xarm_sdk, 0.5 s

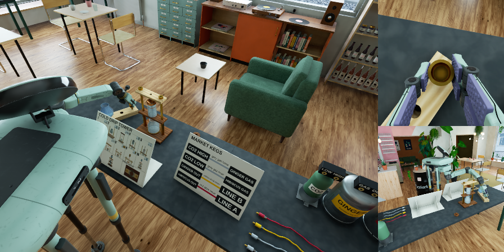R 883 59 93, 52 -9 -85, -17 -99 0, 33. Base. Camera -272 -540 1073, 71 9 -69, 18 -98 5
arm.set_servo_cartesian([882.9, 59.4, 92.6, 179.8, -32.1, -9.7])
arm.set_gripper_position(232)
base.move(0.0, 0.0, 0.0)

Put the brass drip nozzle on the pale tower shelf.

arm.set_servo_cartesian([878.5, 30.8, 195.0, 179.9, -32.2, -11.8])
arm.set_gripper_position(2)
base.move(0.0, 0.1, 0.0)
